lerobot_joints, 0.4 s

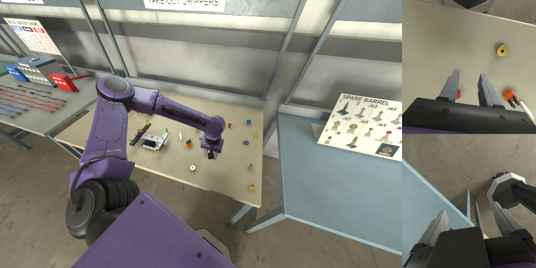R joints 145 106 53 126 32 143 -108, 351 -430 222, 0 0 -100, -97 25 0, 94. L joints 117 49 48 115 -61 -76 95, 447 210 91, 0 1 -100, -27 96 1, 40. Torso joints 734. Base. Head 34 48. Camera 115 44 668, 55 37 -75, 56 -83 0
{"right_j1.pos": 144.6, "right_j2.pos": 105.8, "right_j3.pos": 52.7, "right_j4.pos": 125.7, "right_j5.pos": 32.1, "right_j6.pos": 143.2, "right_j7.pos": -107.9, "right_grip.pos": 100, "left_j1.pos": 116.6, "left_j2.pos": 48.8, "left_j3.pos": 47.9, "left_j4.pos": 115.3, "left_j5.pos": -61.4, "left_j6.pos": -75.9, "left_j7.pos": 95.4, "left_grip.pos": 42, "t1.pos": 733.8, "forward.pos": 0.0, "left.pos": 0.0, "turn_left.pos": 0.0, "pan.pos": 34.2, "tilt.pos": 48.4}

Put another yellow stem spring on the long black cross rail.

{"right_j1.pos": 144.7, "right_j2.pos": 106.0, "right_j3.pos": 52.5, "right_j4.pos": 125.7, "right_j5.pos": 32.1, "right_j6.pos": 142.9, "right_j7.pos": -107.8, "right_grip.pos": 100, "left_j1.pos": 109.4, "left_j2.pos": 28.7, "left_j3.pos": 53.9, "left_j4.pos": 107.8, "left_j5.pos": -60.6, "left_j6.pos": -71.0, "left_j7.pos": 106.2, "left_grip.pos": 42, "t1.pos": 735.4, "forward.pos": 0.1, "left.pos": 0.0, "turn_left.pos": 0.0, "pan.pos": 34.2, "tilt.pos": 48.4}
